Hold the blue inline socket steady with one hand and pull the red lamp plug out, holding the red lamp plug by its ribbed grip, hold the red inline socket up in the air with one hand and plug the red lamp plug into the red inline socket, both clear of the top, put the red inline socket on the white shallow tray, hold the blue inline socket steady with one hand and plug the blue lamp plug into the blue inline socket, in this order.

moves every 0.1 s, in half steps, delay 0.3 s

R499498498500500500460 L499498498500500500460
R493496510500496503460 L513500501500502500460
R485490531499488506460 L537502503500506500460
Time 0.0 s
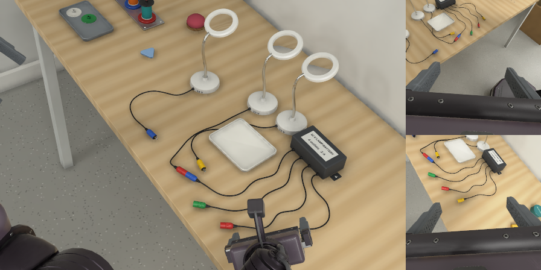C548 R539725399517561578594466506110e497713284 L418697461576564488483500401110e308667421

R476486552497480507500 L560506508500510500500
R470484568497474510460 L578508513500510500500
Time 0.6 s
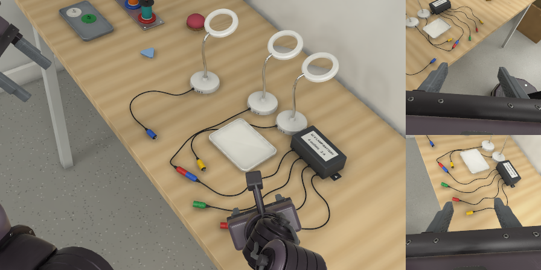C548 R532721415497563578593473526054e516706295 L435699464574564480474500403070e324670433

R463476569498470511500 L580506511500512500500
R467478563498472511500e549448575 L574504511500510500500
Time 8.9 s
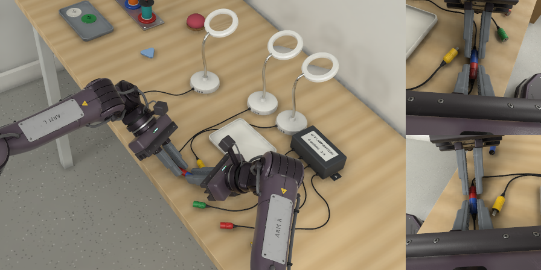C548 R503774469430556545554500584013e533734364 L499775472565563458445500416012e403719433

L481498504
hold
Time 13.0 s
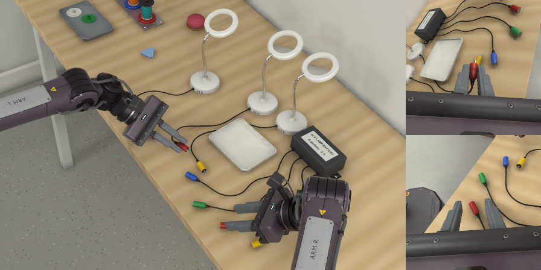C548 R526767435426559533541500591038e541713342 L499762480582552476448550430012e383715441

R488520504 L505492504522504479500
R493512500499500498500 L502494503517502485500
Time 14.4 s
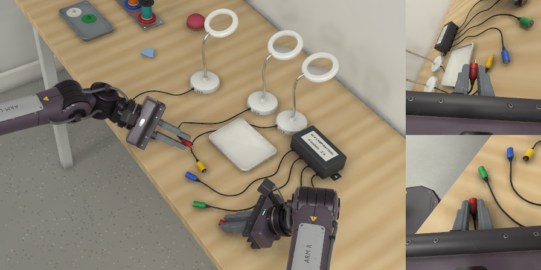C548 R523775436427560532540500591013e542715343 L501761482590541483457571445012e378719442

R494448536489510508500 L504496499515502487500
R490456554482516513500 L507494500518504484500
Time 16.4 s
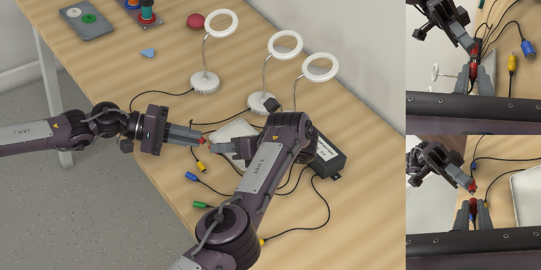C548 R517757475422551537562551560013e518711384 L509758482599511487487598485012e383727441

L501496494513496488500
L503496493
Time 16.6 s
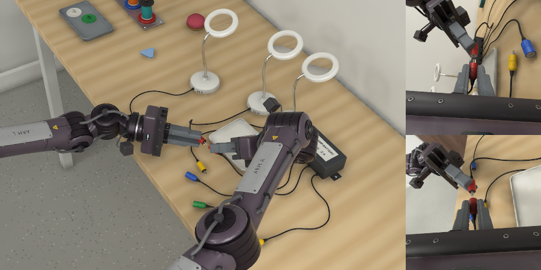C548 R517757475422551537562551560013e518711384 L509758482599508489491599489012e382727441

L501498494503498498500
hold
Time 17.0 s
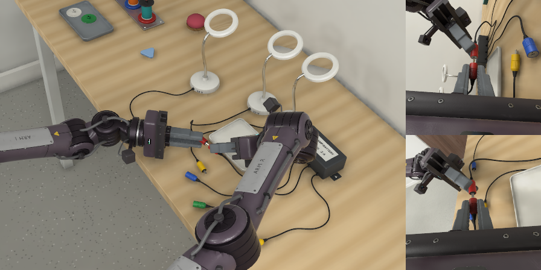C548 R517757475422551537562551560013e518711384 L510758481600504491496600496012e383729441

L498496497497502500500
L499494496
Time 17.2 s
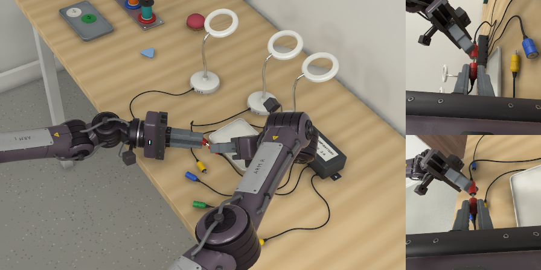C548 R517757475422551537562551560013e518711384 L510758481600503492496600496012e383729441

L501496494
L501496494
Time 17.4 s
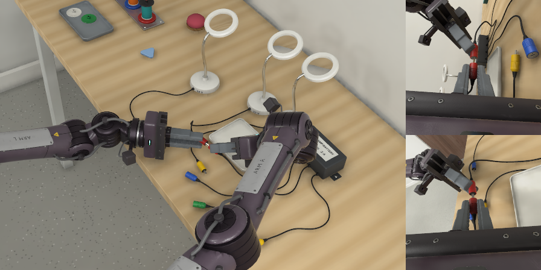C548 R517757475422551537562551560013e518711384 L510757481600503491496600495012e383729441

L501498492
L503496490
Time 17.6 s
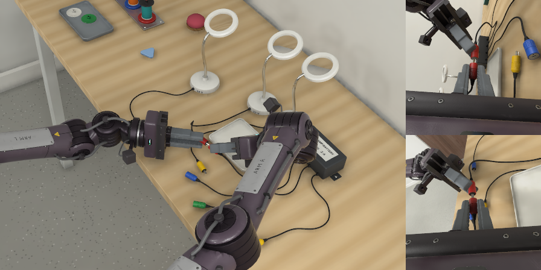C548 R517757475422551537562551560013e518711384 L510757481600503491496600494012e383729441

hold
hold
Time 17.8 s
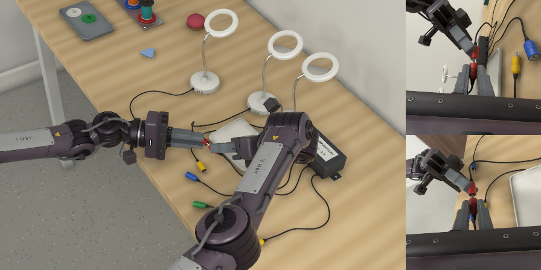C548 R517757475422551537562551560013e518711384 L511757481600503491496600495012e383729441

hold
R488498501 L505496486
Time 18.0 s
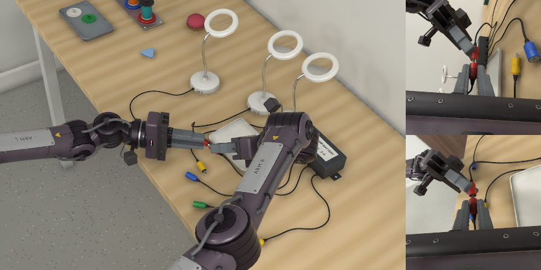C548 R517757475422551537562551560013e518711384 L511757480600504491496600495012e383729441

R484498502503500500500 L509496479499504498500
R480498502 L514496472499508498500
R478498504 L518496467
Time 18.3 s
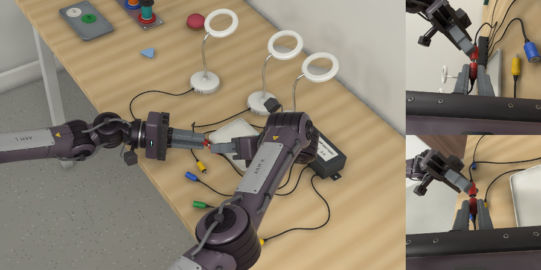C548 R517757475423551537562551559013e518711384 L511757480600504492496600495012e383728441

L517496468
L511496475
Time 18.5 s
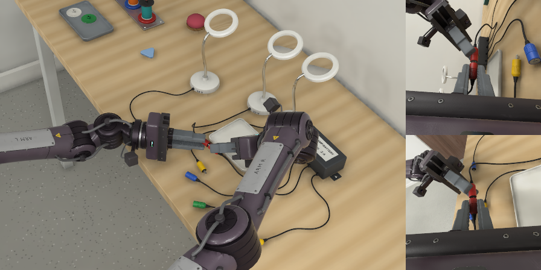C548 R517757475423551538563551559013e519711384 L512757480599503491496600495012e384729441

R485498503 L507496485500504500500
R491498501 L503496493500502500500
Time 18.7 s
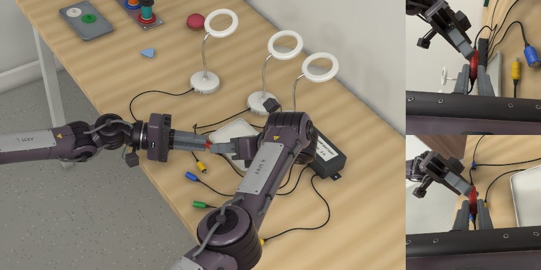C548 R517757475423551537562551560013e519711384 L512757479600503491496600494012e384729441

R497500500500500500500 L499496498502500499500
R498500497 L496496501
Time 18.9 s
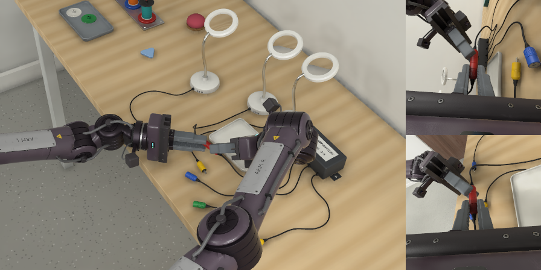C548 R516757475423551537562551560013e519711384 L512757479599503490496600494012e384729441

R496500498 L498496497
R493498497 L501496492
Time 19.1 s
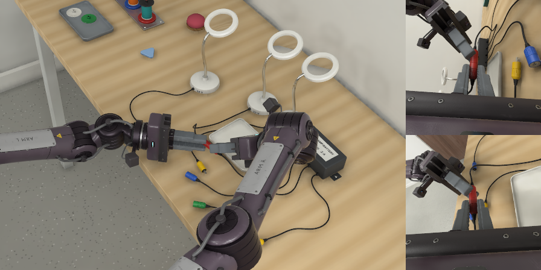C548 R516757475422551537562551560013e518711384 L512757479600503491496600495012e384729441

R493498497 L500496493
R493498497 L496496495
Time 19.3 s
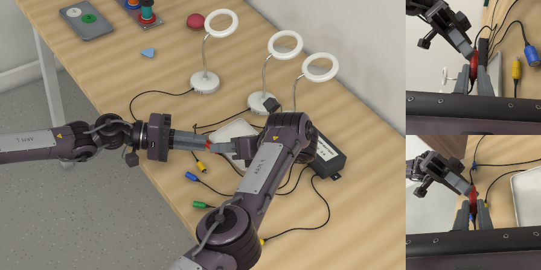C548 R516757475422551537562551560013e518711384 L512757479600503491496600495012e384729440

hold
L498496497
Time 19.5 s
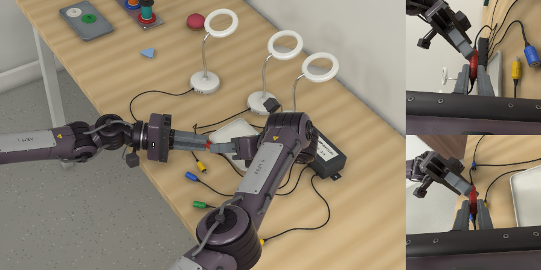C548 R517757475422551537562551560013e518711384 L512757479600503491496600495012e384729441

hold
hold
L498496497499500498521
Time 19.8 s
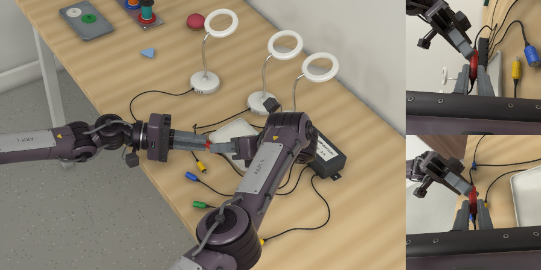C548 R516757475422551537562551560013e518711384 L512757479600503491496600495012e384729441

hold
R495500496
L498496497
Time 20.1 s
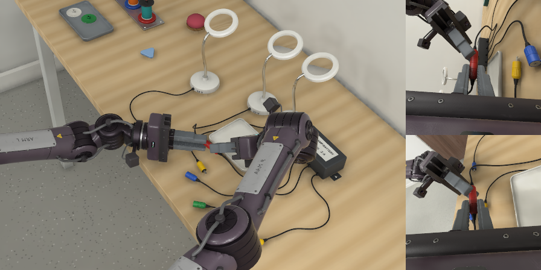C548 R517757475422551537562551560013e518711384 L512757479600503491496600495012e384729440

hold
hold
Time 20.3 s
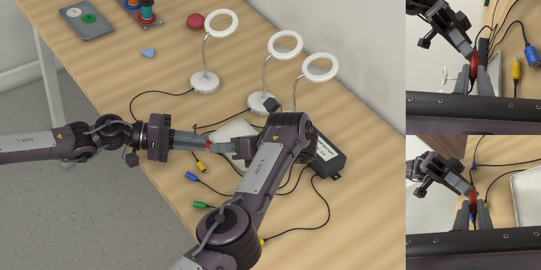C548 R517757475422551537562551560013e518711384 L512757479600503491497600495012e384729440

hold
hold
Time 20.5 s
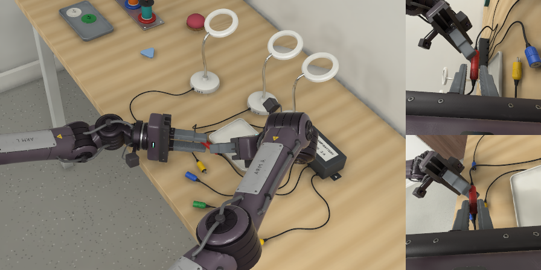C548 R516757475422551537562551560013e518711384 L512757479600503491497600495034e384729440

L484494499500500500511
L466488500
L450484506495498504500e462472513
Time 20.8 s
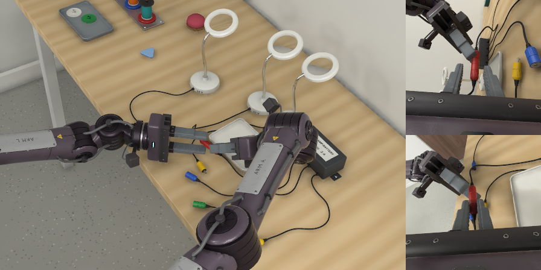C548 R516757475422551537562551560013e518711384 L512757479600503491497600495033e384729440

L442488512484496509500
R499498498502504499500 L450494516477494512500
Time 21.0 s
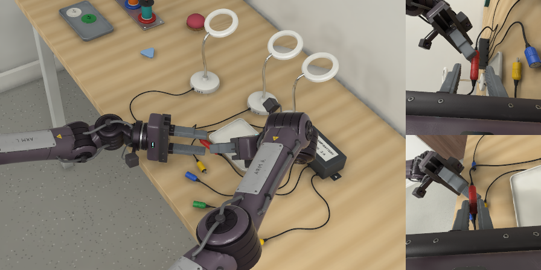C548 R517757475422551537562551560013e518711384 L510757479600503491497600495044e380727442

R504500505504506495500 L464502519471494514500
R509502509506510491500 L477504519469494515500
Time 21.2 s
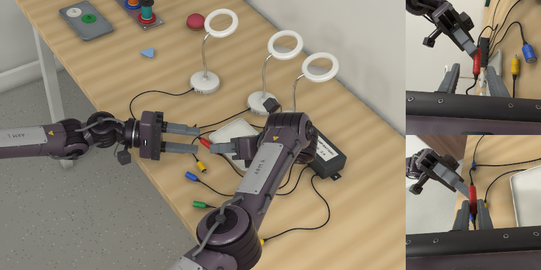C548 R516757475422551537562551560013e518711384 L505755480600505492495599491044e375723443

R511502515506514488500e495508506 L478506518467492516500
R513504515505514486500e497508502 L480506517469492515500
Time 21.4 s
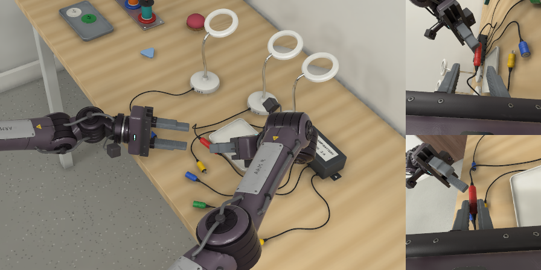C548 R517757476424551539563550559013e519712384 L500755482599509494490598481044e371720444

R511506515507514485500e512514486 L478506518469492515500
R513504515508516487500e528522475 L477506519469492515500
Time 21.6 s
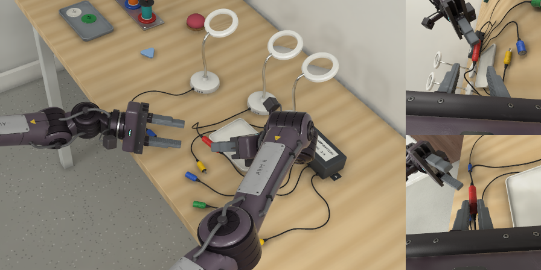C548 R518758478427553543568546557013e519712384 L498756485599514495485594469044e369719444

R515502514508516487500e530522466 L479504515469492515500
R516500515508516487500e529520469 L477506516467492516500
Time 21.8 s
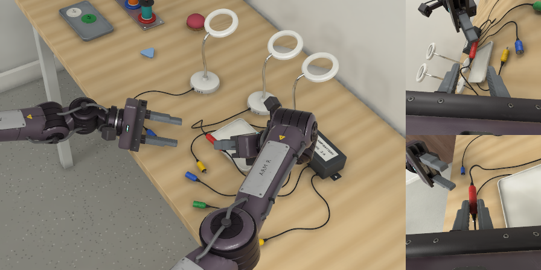C548 R520759480433556548573541555013e521713382 L495757487598519496481588457044e368718444

R515500517508514487500 L477506516469492515500
R513502518507514485500 L477508516469492515500
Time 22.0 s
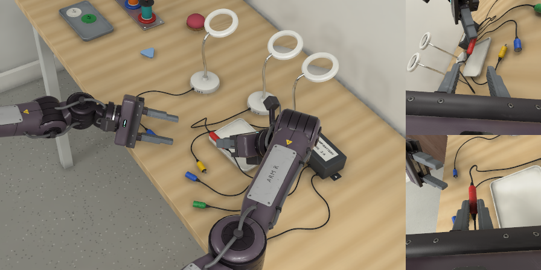C548 R522759482438558553578536551013e525716378 L493758489597524496478581446044e367716444

R513500518507516485500 L476506518469492515500
R516502515508516487500 L476506515469492515500
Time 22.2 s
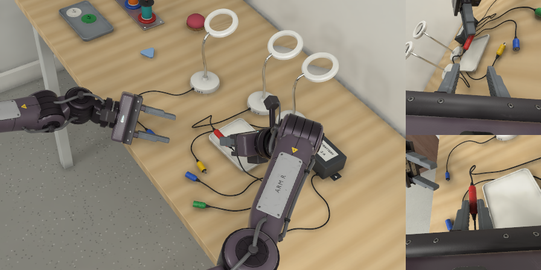C548 R524759484445559558583530547013e528718374 L491759491595530496475572435044e366715444

R516500515508514487500 L479504515469492515500
R515500517508516487500 L479506515469492515500
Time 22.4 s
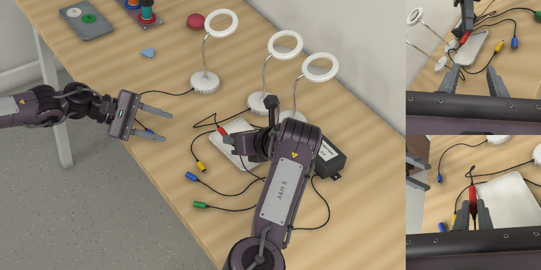C548 R526760487451561563587524544013e530720372 L489760493594535495473562426044e366715444

R516500518509516486500 L476506515469492515500
R517502517508514487500 L478506514469492515500
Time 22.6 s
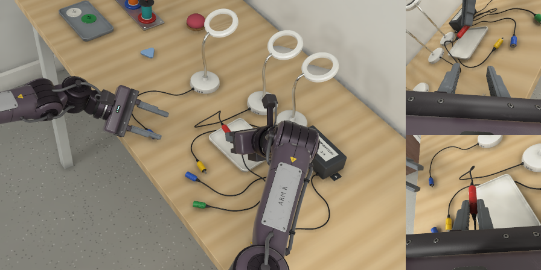C548 R528760488458561567590519539013e531721370 L486760495592539493472551419044e367714444

R516502515508514487500 L478504514469492515500
R513508515508514487500 L476506515467492516500
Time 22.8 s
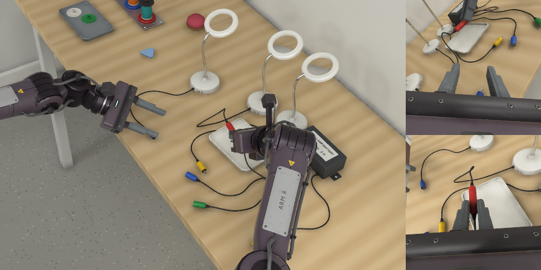C548 R530760491466561571593513534013e532723368 L484761497589544491472539412044e369714444

R512516513506512488500 L478506514469492515500
R509520509504508492500 L481512511475494513500
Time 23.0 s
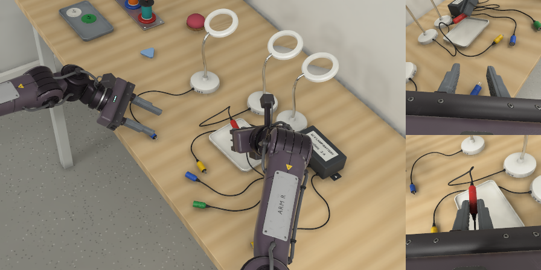C548 R532761493472561575595508529013e532724367 L482762499587548488473526407044e371714443

R501520502 L485520506483496510500
R499512498 L491518501491498504500
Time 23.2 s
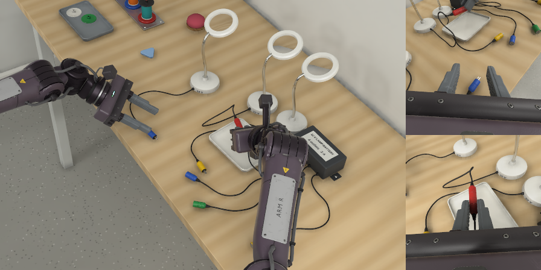C548 R534762495479560578597502524013e533725367 L480763501585551484475513404044e375714443

hold
hold
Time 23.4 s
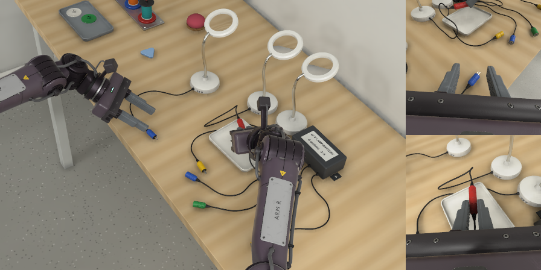C548 R535765496482559579598500522013e533726366 L478765502582553481476503403044e378716442

R495498496
L496498495
